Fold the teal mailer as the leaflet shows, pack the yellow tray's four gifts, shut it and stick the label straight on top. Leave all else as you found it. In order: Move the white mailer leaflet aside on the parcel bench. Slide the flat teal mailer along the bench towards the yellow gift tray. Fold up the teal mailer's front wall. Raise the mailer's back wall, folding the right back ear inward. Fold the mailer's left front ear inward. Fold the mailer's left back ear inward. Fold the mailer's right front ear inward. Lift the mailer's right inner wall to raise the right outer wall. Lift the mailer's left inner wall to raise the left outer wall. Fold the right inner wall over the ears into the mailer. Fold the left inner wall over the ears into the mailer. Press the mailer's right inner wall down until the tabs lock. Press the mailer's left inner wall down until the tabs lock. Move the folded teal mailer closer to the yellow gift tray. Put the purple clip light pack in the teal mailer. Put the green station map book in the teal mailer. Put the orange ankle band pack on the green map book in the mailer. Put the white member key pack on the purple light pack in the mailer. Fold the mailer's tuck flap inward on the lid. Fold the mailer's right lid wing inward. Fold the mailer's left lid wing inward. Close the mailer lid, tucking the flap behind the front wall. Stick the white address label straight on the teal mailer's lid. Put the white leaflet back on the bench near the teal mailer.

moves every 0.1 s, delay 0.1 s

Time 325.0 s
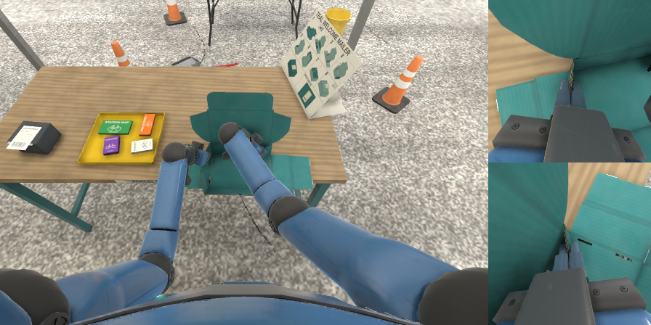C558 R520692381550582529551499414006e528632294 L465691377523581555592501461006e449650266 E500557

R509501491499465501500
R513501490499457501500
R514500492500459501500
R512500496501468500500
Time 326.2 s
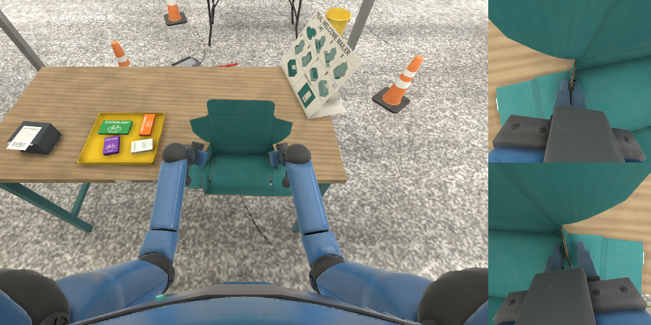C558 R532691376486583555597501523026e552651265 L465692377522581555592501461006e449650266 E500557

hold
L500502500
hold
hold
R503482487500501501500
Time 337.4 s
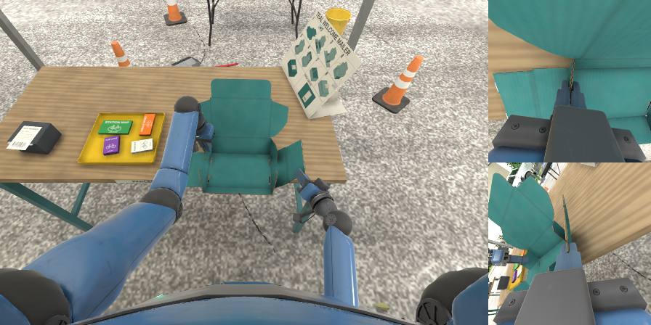C558 R548678351475537589579561497002e553651220 L466689383513599508597489479006e453633299 E500557

R481489501499499481500
R480491501499499481500
R479493501499499481500
R479494502499499480500
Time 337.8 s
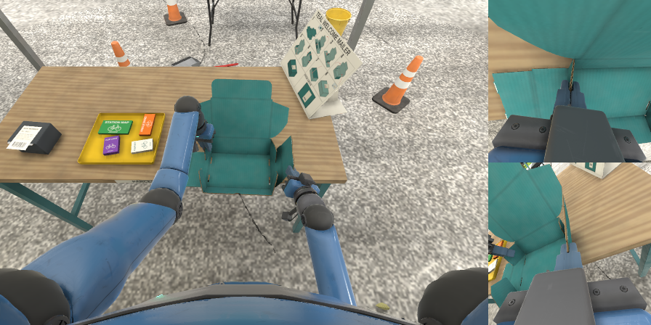C558 R539673351487544589594534497002e559651220 L466689383513599508597489479006e453633299 E500557

R477496502498499478500
R471499502498499473500
R465502502498499468500
R466506502498499469500
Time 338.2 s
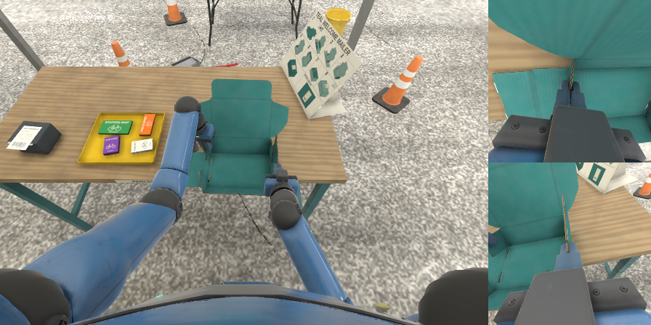C558 R527671352505546589600496497002e563652228 L466689383513599508597489479006e453633299 E500557

R472508502498500474524
R485506501498500486500
R495504501499499497500
hold
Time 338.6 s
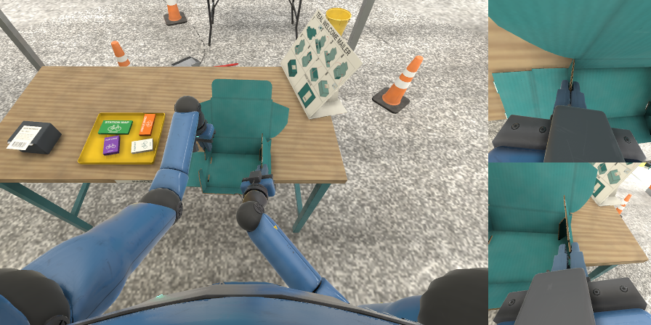C558 R518672352520544588594465496016e559654240 L466689383513599508597489479006e453633299 E500557

hold
hold
R505501500500500504500
R519500500500499517500
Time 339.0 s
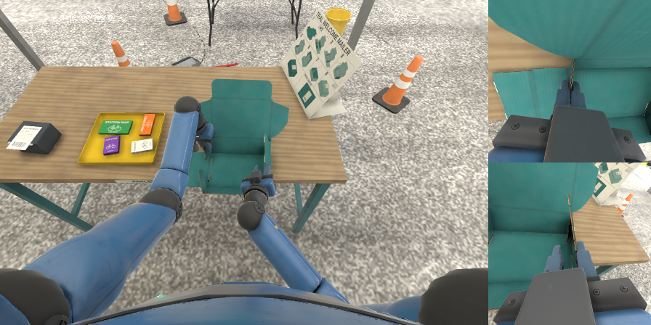C558 R518673352518544588594467497027e559654240 L466689383513599508597489479006e453633299 E500557

R531499500501499528500
R535500499501500532500
R533502498501500532500
R527503499501500527500
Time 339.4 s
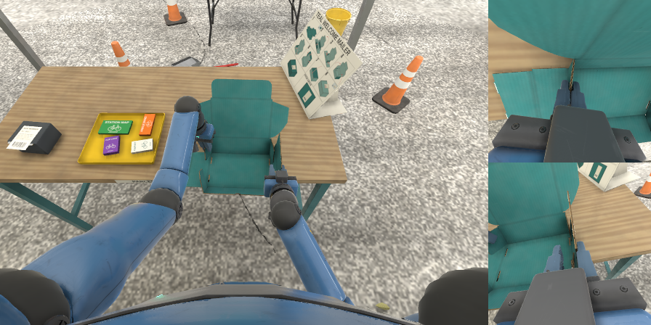C558 R531673352499547588600508497026e563652228 L466689383513599508597489479006e452633299 E500557

R523505500501500524500
R520506500501500522500
R518507499501501519500
R516507499500500517500
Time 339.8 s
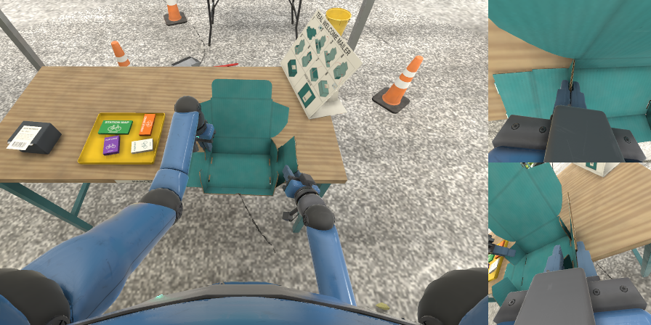C558 R542675351483542589590543498026e559651220 L467689383513599508597489478006e453633299 E500557

R516507499500500516500
R513505495500500514500
R507501485500500508500
R502500475500500503500
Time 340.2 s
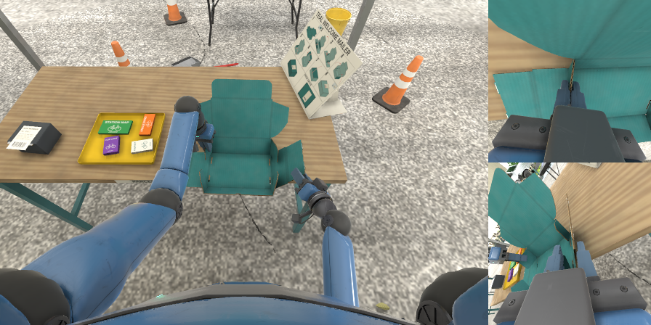C558 R548677349474537589579561497026e553650218 L466689383513599507597489478006e453633299 E500557

R501499472
R495496478500499500500
R481489491497496498500
R472486507493493495500
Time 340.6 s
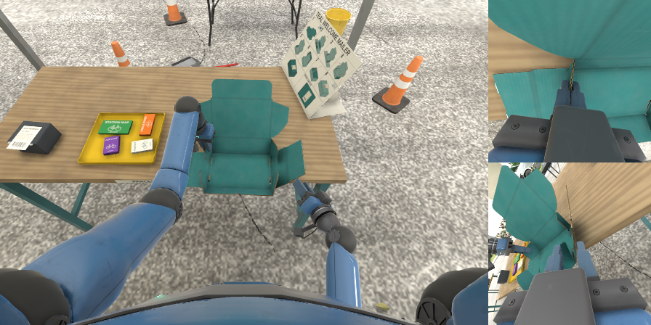C558 R546676339472538588578562498026e551647209 L466689383513599508597489478006e453633299 E500557

R477491523489488490500
R485499533484483485500
R490504540480481482500
R493505542478481481500
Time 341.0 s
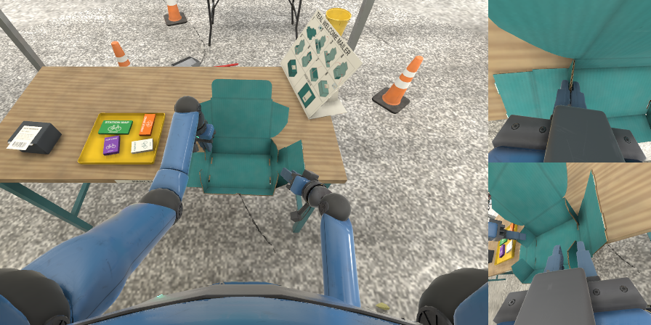C558 R537673350465559572588547505026e556652224 L466689383513599508597489478006e453633299 E500557

R495504542476482482500
R496504541476483482500
R496505540477485483500
R496506538478487484500
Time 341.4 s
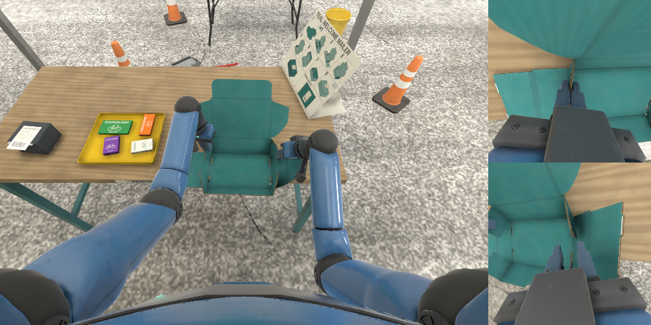C558 R535676369471588537595524517026e555650266 L466689383513599507597489478006e453633299 E500557

R496510529484491488500
R496516518490495493500
R496522509495497497500
R496522505499499499474
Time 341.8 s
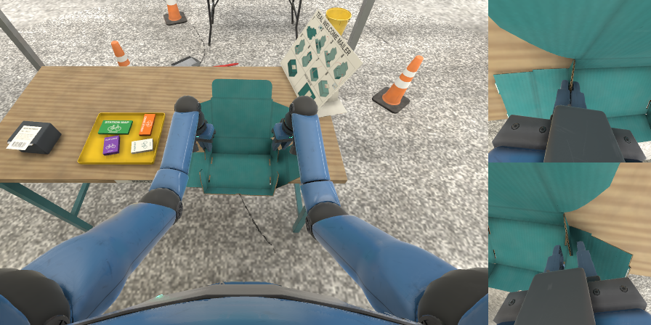C558 R533682380482598513596514525026e551638293 L467689383513599507597489478006e453633299 E500557

R498515502
R499506501
hold
hold
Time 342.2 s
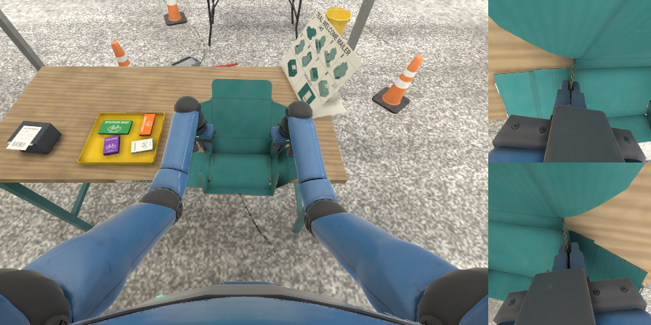C558 R532687381483598513596514525003e551637294 L466689383513599508597489478006e453633299 E500557

hold
hold
hold
L500500500
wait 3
L500500500500500500522
hold
